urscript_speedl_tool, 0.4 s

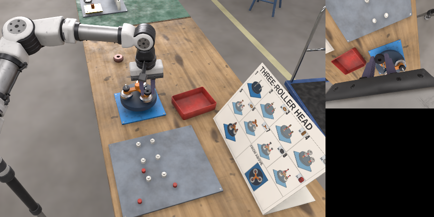R -52 672 733, 1 100 0, -99 1 -16, 27. Base. Camera 842, 0 72 69, 100 -1 0

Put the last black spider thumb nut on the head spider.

speedl(in_tool([-0.129, -0.004, -0.011, 0.00, 0.01, -0.60]), a=5)
rq_move(216)
set_base([0.000, 0.000, 0.000])
